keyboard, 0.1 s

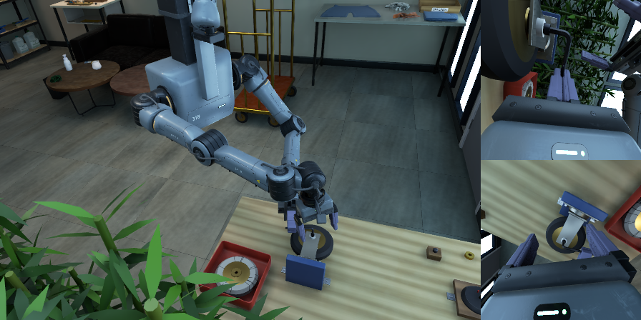R 184 807 689, 16 98 -6, -95 14 -26, 94. L 115 875 764, -8 0 -100, 0 -100 0, 5. Base. Camera 1014, -4 60 80, 100 7 0

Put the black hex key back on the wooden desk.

L> w3 e2 x5
